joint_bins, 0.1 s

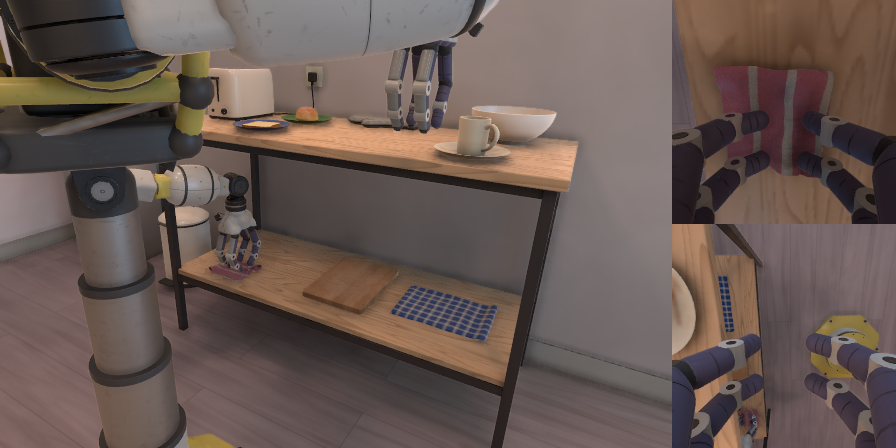R joints 99 20 -82 98 -80 100 47, 631 -54 1019, 0 0 -100, -85 -53 0, 56, tips 30 -41 235, 29 41 234, -29 41 235, -29 -41 234. L joints -7 35 11 81 -144 81 17, 447 787 335, 0 0 -100, 85 52 0, 41, tips 30 35 231, 29 -31 230, -29 -31 230, -29 31 230. Torso joints 570. Camera 6 -818 1140, 45 82 -36, 88 -48 3

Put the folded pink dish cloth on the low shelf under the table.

128 128 128 128 128 128 128 71 128 128 128 128 128 128 128 128 128 128 128 128 122 128 133 139 129 134 131 19 128 136 131 128 115 132 128 115 132 128 141 132 128
